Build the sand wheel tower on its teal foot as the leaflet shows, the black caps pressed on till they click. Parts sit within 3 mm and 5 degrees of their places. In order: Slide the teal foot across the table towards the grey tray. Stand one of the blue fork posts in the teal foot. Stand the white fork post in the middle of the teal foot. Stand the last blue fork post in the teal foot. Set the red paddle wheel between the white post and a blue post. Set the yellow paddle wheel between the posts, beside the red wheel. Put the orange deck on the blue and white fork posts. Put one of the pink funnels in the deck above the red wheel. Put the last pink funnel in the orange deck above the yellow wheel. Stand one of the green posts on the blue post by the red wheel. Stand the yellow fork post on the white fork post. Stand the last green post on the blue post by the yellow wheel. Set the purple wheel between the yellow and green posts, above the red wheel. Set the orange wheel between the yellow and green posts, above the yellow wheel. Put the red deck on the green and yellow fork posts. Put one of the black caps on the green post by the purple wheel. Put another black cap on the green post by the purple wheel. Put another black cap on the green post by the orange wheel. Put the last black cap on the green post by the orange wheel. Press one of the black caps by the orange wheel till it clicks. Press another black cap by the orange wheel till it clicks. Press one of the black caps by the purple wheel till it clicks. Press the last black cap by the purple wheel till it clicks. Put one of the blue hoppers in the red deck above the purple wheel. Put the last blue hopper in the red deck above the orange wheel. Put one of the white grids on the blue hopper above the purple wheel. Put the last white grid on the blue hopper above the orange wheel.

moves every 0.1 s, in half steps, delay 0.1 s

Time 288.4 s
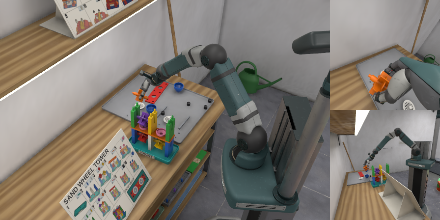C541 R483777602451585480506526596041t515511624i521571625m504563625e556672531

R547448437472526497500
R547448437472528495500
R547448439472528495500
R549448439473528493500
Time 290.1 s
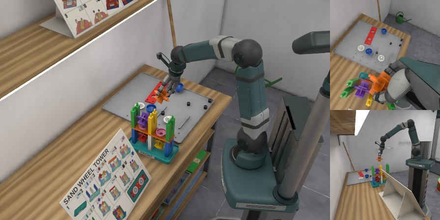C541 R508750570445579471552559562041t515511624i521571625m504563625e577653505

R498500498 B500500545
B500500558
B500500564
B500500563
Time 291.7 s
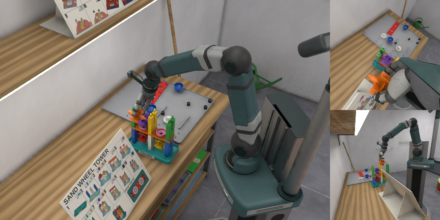C541 R481750536456578456531559574041t514511624i521571625m504563625e565653494

hold
hold
hold
R502500501
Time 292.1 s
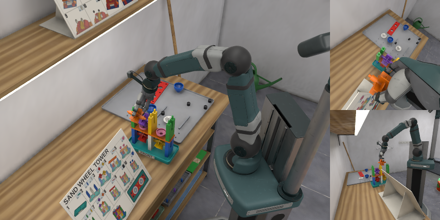C541 R481750536456579456531559574041t514511624i521571625m504563625e565653494

R516502512
R533504528499502497500
R555506543500502496500
R575510552501502494500
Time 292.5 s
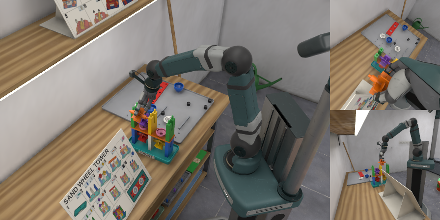C541 R484751538457579457532559574041t514511624i521571625m504563625e566653494

R584512555499502493500
R584516550499502493500
R570536539498502495500
R554554526
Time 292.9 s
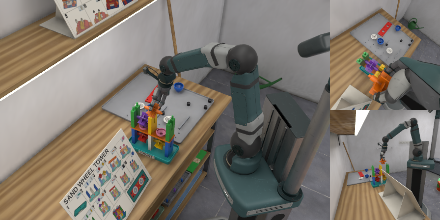C541 R502754550460581457536557574041t514511624i521571625m504563625e571653496

R531552515
R512540508500500500500
R504524502
R500510500
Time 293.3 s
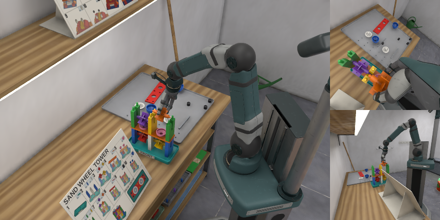C541 R507764553461581457537557573041t514511624i521571625m504563625e569653499

R500502500500500500500
hold
hold
R501500503500496500500
R502498501501492498500
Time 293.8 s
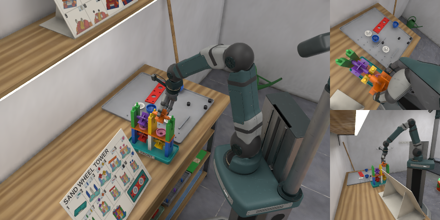C541 R508765553461581457537557573041t514511624i521571625m504563625e569654500

R500498500499492497500
R500500500499494497500
R500508500
R501516498500498500500
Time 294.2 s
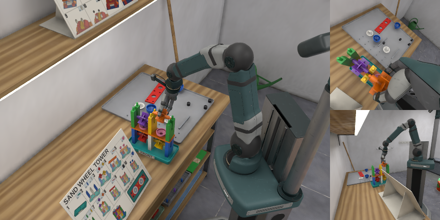C541 R508765553464582455534557575041t514511624i521571625m504563625e568654500

R501518498
R500516500
R497510501
R496504503
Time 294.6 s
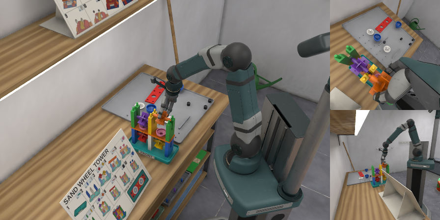C541 R508769553465582454534557575041t514511624i521571625m504563625e567655502

R498504504500502500500
R501506503500506500500
R502506501500508500500
R502506501500506500500
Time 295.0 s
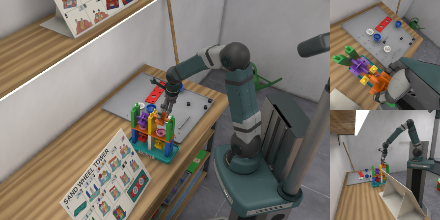C541 R508770553464581455535557574041t514511624i521571625m504563625e566655503

R502518501
R503530499
R502536501
R500538500
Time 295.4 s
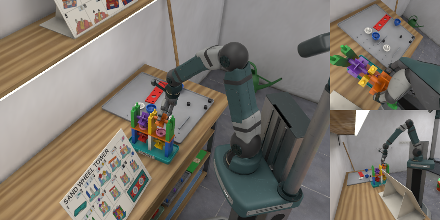C541 R508773553462581456537557573041t514511624i521571625m504563625e565656504

R500536500t502521497
R501532498
R502518501
hold
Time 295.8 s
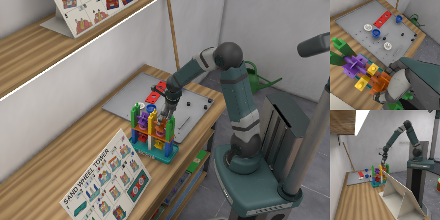C541 R508781553462581456537557573041t515511624i521571625m504563625e561658508

hold
hold
R500500500t501510499i500495499m500496499
Rt499500500i500499500m500499500
Rt500498500i500502500m500502500
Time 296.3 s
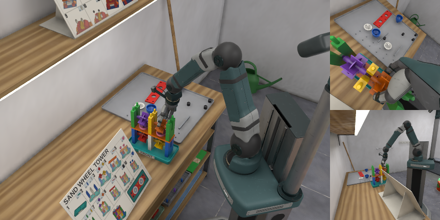C541 R508782553462581456537557573041t515511624i521571625m504563625e561658509

Rt500497500i500504500m500505500
Rt500492500i500512500m500512500
Rt500485499i500521500m500526500
Rt500491500i500517500m500521500
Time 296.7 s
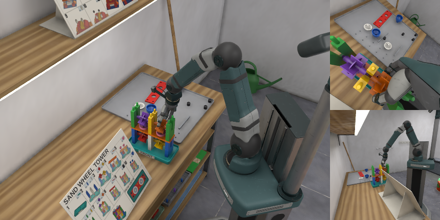C541 R508782553462581456537557573051t515506624i521576625m504568625e561658509

Rt501500500i500508500m500515500
Rt500506501
hold
R503490504t500503500
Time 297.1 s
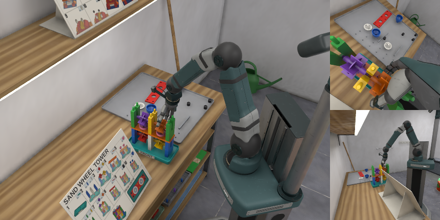C541 R508782553462581456537557573075t515501624i521591625m504590625e561658509

R505474512
R507456512
R504442506
R498438508502500501500
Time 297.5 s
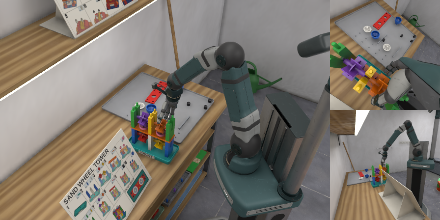C541 R509777555462581456537557573073t515503624i521591625m504591625e564657507

R494444517503502504500
R485458539508502506500
R474474565513502511500
R468482587518502513500
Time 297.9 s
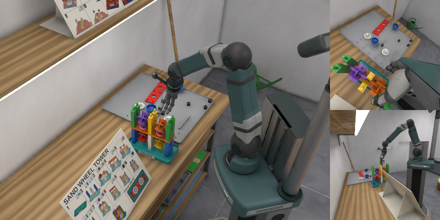C541 R508765559460582459536556575073t515503624i521591625m504591625e568655503

R469486599522502515500
R476486604523504516500
R479484606522504513500
R481484607522504513500
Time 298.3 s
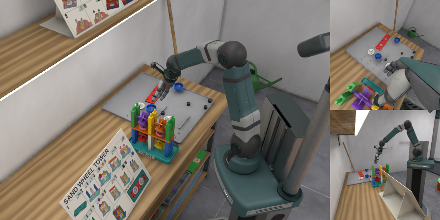C541 R501762580451582471532548582073t515503624i521591625m504591625e565658510

R485486608524504514500
R491486609525506512500
R495486609523506511500
R498486608523506511500
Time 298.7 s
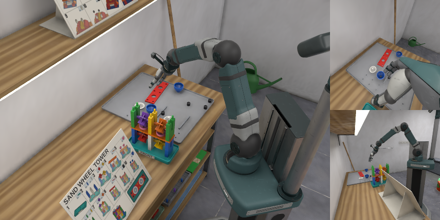C541 R497758606442581488531535588073t515503624i521591625m504591625e561664521

R502486610526506511500
R506486610526506511500
R510488607525506508500
R513488609525506508500
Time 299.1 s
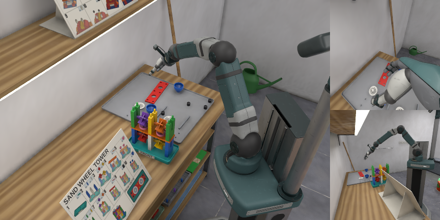C541 R496755629437577504532522592073t515503624i521591625m504591625e560671531

R515488610525506508500
R519488607523506507500
R521488602523506507500
R522490587522506506500
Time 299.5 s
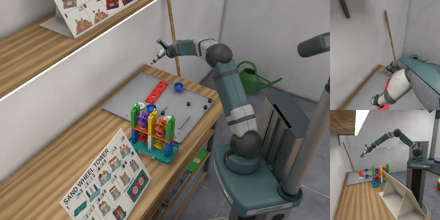C541 R499752652434572518535508593073t515503624i521591625m504591625e560681541

R519492565516504503500
R514496540510502503500
hold
R503500504
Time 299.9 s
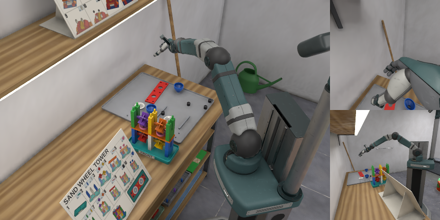C541 R502750664433569527537500593073t515503624i521591625m504591625e560686545

hold
R502500501500500500500
Rm500499500
Rt500496501i498504501m500487497
Rt500491500i496509500m501465482
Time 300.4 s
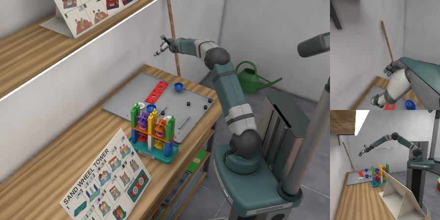C541 R502750664433569527537500593073t515503624i521591625m504590625e560686546

Rt500488499i495512499m502459463
Rt500489498i496510498m502469455
hold
hold
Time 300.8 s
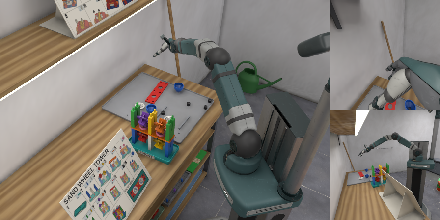C541 R502750664433569527537500593071t515489623i516605624m506545583e560686546

Rm500499495
hold
R500510500t500510502i499489502
R499528502
R498552504502500501500t500508501i500492501
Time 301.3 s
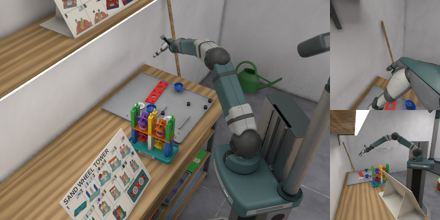C541 R502751664433569527537500593069t515490623i515603624m506544574e560686546

R498576504t500501500i501500500
R500590504501502503500t500505501i500496501m500500499
R499598506501502503500t500502500i500499500m501500500
R499600506t500506501i500494501m500500499
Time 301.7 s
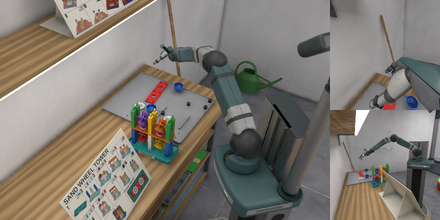C541 R502766665432568528538500593057t515497625i515595626m506544574e558693550

R499600506501500503500t500511501i500489501m500500497
R499598506503502504500t501517501i501483501
R502600505t501513500i501487500m500500497
R502600505t500490498i500512498m500500503
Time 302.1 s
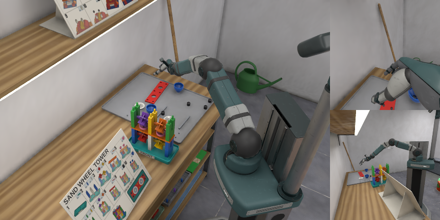C541 R501787667431566529539500592040t515509626i515583627m506544571e556706556

R500598504502500501500
R500590504
R500582504501502503500
R503566504t500498500i500501500
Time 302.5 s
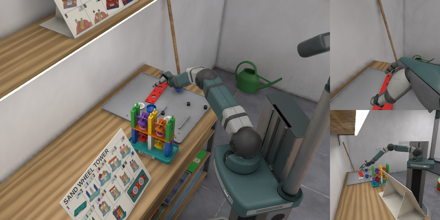C541 R501807668431566530539499592053t515501624i515594625m506544574e555722559

R502548501
R502528501
R500514500
R500506500
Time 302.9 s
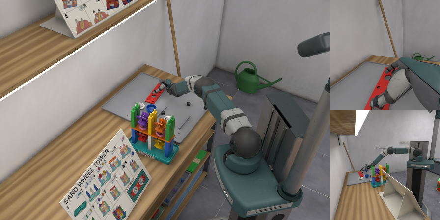C541 R501818668430565530539499592056t515499624i515595625m506544574e554733560

R500502500
hold
hold
hold
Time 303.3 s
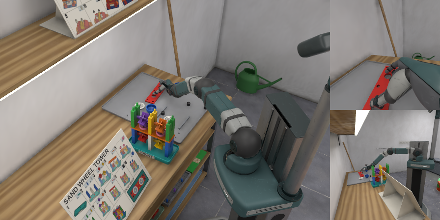C541 R501819668430565530539499592056t515499624i515595625m506544574e554734560

R502512501
R504524502
R504530502
R502524501502500501500
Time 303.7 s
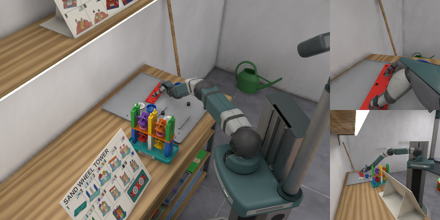C541 R502823668430565530540499592056t515499624i515595625m506544574e555736560

R501516498
hold
hold
hold
Rt499505500i500495500
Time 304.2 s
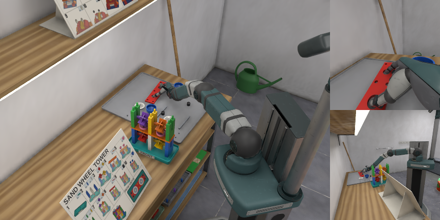C541 R502825668430565531540499592055t516499624i515595625m506544574e555740560

hold
Ri500495500
Rt499506500i500495500
Ri500495500
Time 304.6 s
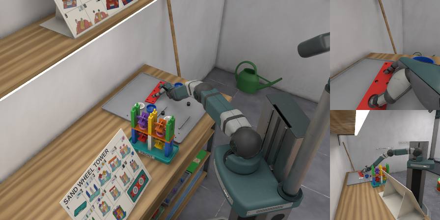C541 R501825668430565531540499592051t517501624i515590625m506544574e554740560

Rt499506500i500495500
R504502502t498506500i500495500
Rt498506500i500495500
Ri500495500
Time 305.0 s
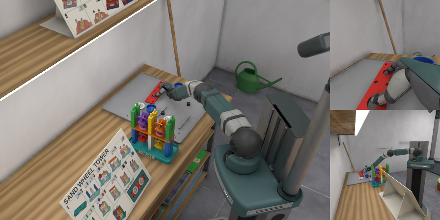C541 R502825669430565531540499592044t517505624i516585625m506544574e555740560

Rt498503500i500497500
Rt498507500i500493500m500500497
Rt498508500
R500500500m500500497
R500496500t499508500i500493500m500500497
R502490501m500500497
R502484501m500500497
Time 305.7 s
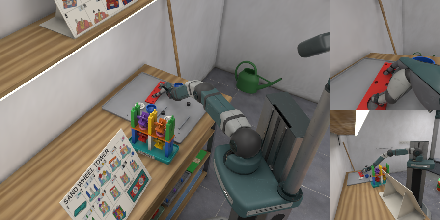C541 R502825668430565531540499592043t516506624i515584625m506544570e555739560

R500478500
R500472500m500500497
R500468500
R500468500
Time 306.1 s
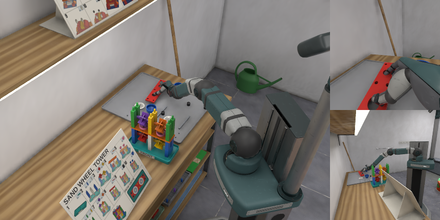C541 R502821669430565531540499592043t516507624i515584625m506544567e555735560

R498476499t501508500m500501498
hold
hold
hold
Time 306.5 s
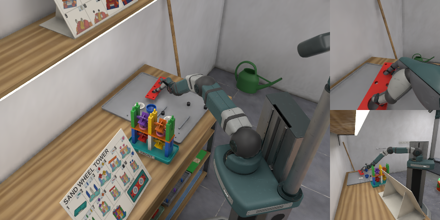C541 R502816669430565531540499592043t516507624i515584625m506545564e555731560

hold
R505502512501498494500
R509504522501496489500
R512506526500496487500
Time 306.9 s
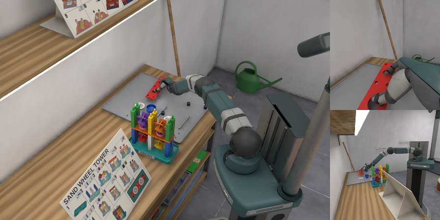C541 R502817671432567530538497592043t516507624i515584625m506545564e555733561

R512508526500496487500
R512508526500496487500
R512510526502496487500
R507516517502496492500
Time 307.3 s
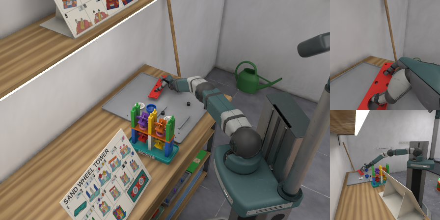C541 R505819676438573528534493594043t516507624i515584626m506545564e557743561

R504524506
R502522501500500500500
R502516501
R502508501
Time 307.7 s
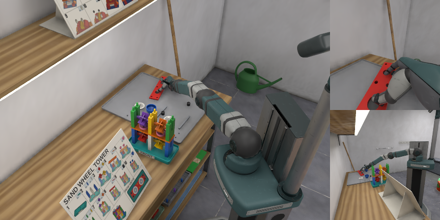C541 R505823677439574528534493594043t516507624i515584626m506545564e557749560

hold
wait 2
R501502498t501506500i500495500
Rt500502500i500498500
Rt500499500i500501500
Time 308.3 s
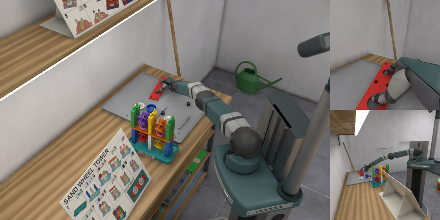C541 R505823677439574528534493594043t517507624i515584626m506545564e558751560

Rt499496500i500503500
Rt500494500i500505500
Rt499494500i500508500m500499504
Rt499497500i500505500m500500506
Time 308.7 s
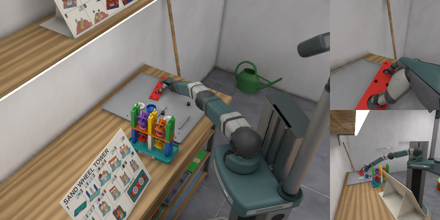C541 R505824677439574528534493594050t516502624i515589626m506545564e558751560

Rm500500506
Rm500500505
Rm500499504
hold
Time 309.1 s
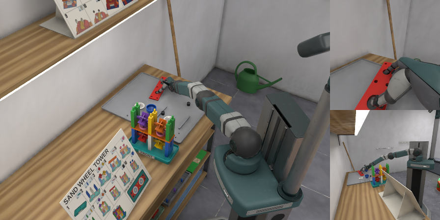C541 R506824677439574528534493594053t515500624i515593626m506544573e558751560

hold
R499502502m500500501
hold
hold
hold
